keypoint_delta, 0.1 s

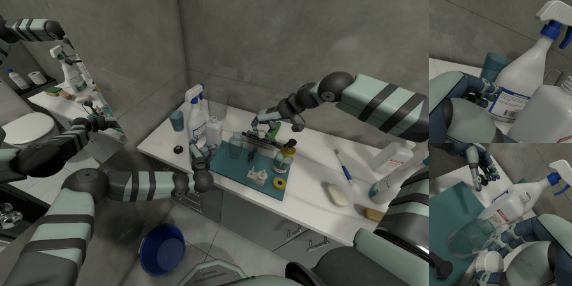R 175 423 428, 1 100 0, -89 1 45, 23, tips 13 20 105, 20 54 105, 6 56 105, -8 35 48. L -38 493 446, 47 26 84, 87 -1 -49, 80, tips 13 7 104, 18 -86 105, 3 -86 105, -11 -86 102. Base. Head -12 48. Camera 607, 0 75 67, 100 0 0

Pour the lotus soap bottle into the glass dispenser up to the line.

R534502500487500507514500494t501514497i499494498m500493498r500500500 L503501520506500496499500502t500500500i500500500m500500500r500500500
